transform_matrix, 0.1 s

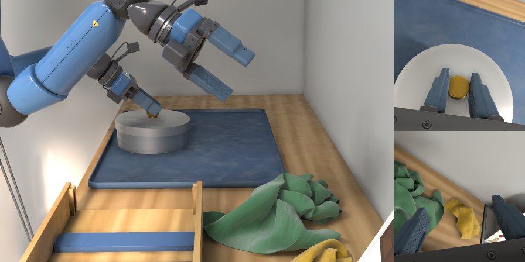R 627 -397 281, 78 -26 -57, 29 -66 69, 94. L 469 132 100, 75 11 -65, 14 -99 0, 31. Camera 546 -1460 491, 2 96 -27, 100 -2 -2
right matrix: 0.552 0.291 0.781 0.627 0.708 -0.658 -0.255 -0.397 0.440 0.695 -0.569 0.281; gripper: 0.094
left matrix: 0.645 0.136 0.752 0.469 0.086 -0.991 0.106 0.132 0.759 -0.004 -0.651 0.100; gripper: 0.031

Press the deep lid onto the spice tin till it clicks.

right matrix: 0.552 0.291 0.782 0.627 0.708 -0.658 -0.255 -0.397 0.440 0.695 -0.569 0.281
left matrix: 0.626 0.136 0.767 0.468 0.084 -0.991 0.107 0.131 0.775 -0.003 -0.632 0.097; gripper: 0.018
